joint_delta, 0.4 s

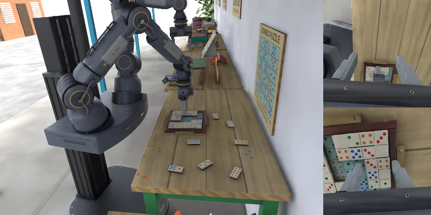R joints -50 62 -1 88 -17 47 52, 358 161 40, 0 0 -100, -19 98 0, 53. L joints 8 -12 -5 108 -21 79 -88, 297 359 281, 0 0 -100, 98 20 0, 70. Torso joints 396. Base. Camera 660 -826 518, -36 84 -41, 93 36 -8

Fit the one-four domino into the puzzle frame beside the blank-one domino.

R537479454470540532570508 B500500500
